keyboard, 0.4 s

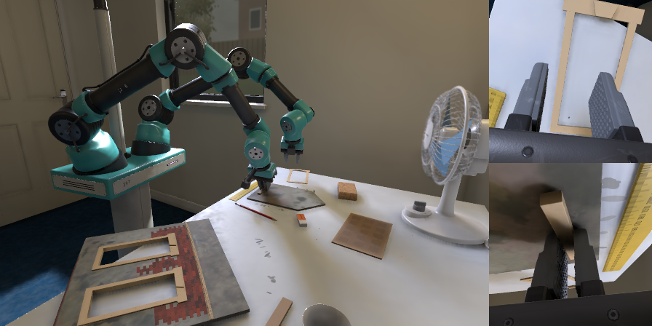R 83 370 935, 20 90 39, -88 -1 47, 11. L 218 315 1129, 11 91 39, 96 0 -28, 40. Camera 396, 0 29 96, 100 -1 0

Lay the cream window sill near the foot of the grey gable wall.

R> f1 z14
